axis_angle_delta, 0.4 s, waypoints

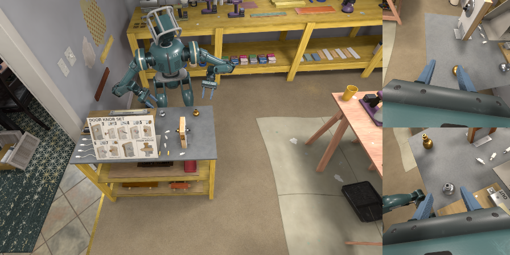R 409 -159 124, 27 62 -73, 92 -39 0, 64. L 460 240 154, 69 -34 -64, -43 -90 2, 50. Base. Camera 1595 15 1258, -62 5 -78, 15 99 -6

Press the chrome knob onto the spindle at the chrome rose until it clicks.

right position: 2.1 4.2 -6.9; rotation: 0.83 0.49 0.26 0.5; gripper: 4.4
base: 0.0 0.0 0.0
